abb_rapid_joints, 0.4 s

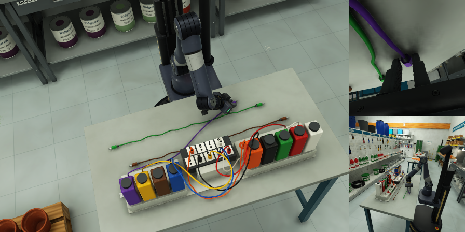R joints -3 24 118 48 65 41, 310 165 17, -25 66 -71, -93 -36 0, 20. Torso joints 378. Base. Camera 1222 -237 1443, -55 7 -83, 27 96 -10
MoveAbsJ [-3.1,24.3,117.5,48.1,65.1,40.6], vmax, fine, tool0;
g_MoveTo 19.6;
Set_torso [378.1];
Set_base [0.0,0.0,0.0];

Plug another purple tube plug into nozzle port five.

MoveAbsJ [-2.9,23.5,117.2,47.5,66.0,41.4], vmax, fine, tool0;
g_MoveTo 0.0;
